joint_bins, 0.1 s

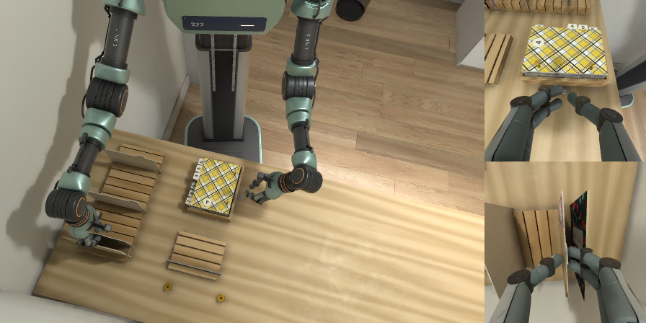R joints 42 15 53 11 -94 6, 625 -379 142, 4 -1 -100, 97 -25 4, 7, tips 0 -12 145, 12 11 146, -12 11 146. L joints 16 -1 78 37 -102 -10, 471 93 88, -16 -59 -79, -96 26 0, 7, tips 0 12 145, 12 -11 147, -12 -12 147. Torso joints 832. Base. Camera 908 -8 1245, -42 5 -90, 2 100 5

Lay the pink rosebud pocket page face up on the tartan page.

128 128 127 128 129 128 0 128 129 128 128 127 128 128 127 128 128 128 128 128 128 128 13 128 128 128 128 128 128 128 128 128 128 128 128 128
